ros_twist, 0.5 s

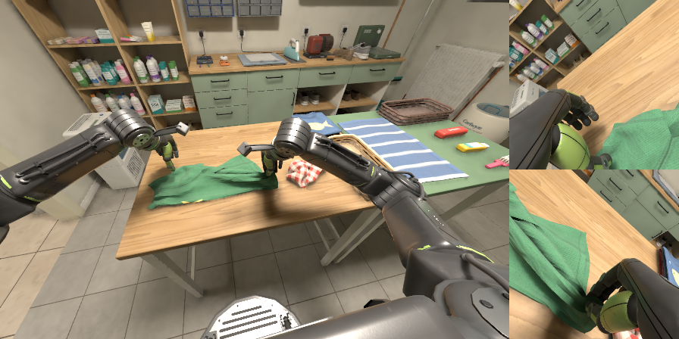R 474 -142 64, -5 -1 -100, 100 1 -5, 0, tips 15 45 121, 19 59 125, 4 57 125, -12 52 122, -28 54 110. L 583 167 78, 1 0 -100, -100 -1 -1, 50, tips 15 -14 124, 21 -79 125, 4 -80 125, -13 -80 122, -28 -81 109. Base. Head -12 45. Camera 102 -17 471, 69 -15 -71, -21 -98 0

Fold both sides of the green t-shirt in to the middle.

right_twist: {linear: {x: 0.000, y: 0.000, z: 0.000}, angular: {x: 0.00, y: 0.00, z: 0.00}}
right_gripper: {position: 0.000}
right_thumb: {thumb_x: 0.000, thumb_y: 0.000, thumb_z: 0.000}
right_index: {index_x: 0.000, index_y: 0.000, index_z: 0.000}
right_middle: {middle_x: 0.000, middle_y: 0.000, middle_z: 0.000}
right_ring: {ring_x: 0.000, ring_y: 0.000, ring_z: 0.000}
right_little: {little_x: 0.000, little_y: 0.000, little_z: 0.000}
left_twist: {linear: {x: -0.022, y: 0.060, z: 0.064}, angular: {x: 0.00, y: 0.00, z: 0.00}}
left_gripper: {position: 0.050}
left_thumb: {thumb_x: 0.000, thumb_y: 0.000, thumb_z: 0.000}
left_index: {index_x: 0.000, index_y: 0.000, index_z: 0.000}
left_middle: {middle_x: 0.000, middle_y: 0.000, middle_z: 0.000}
left_ring: {ring_x: 0.000, ring_y: 0.000, ring_z: 0.000}
left_little: {little_x: 0.000, little_y: 0.000, little_z: 0.000}
cmd_vel: {linear: {x: 0.000, y: 0.000}, angular: {z: 0.000}}
head: {pan: 0.00, tilt: 0.00}
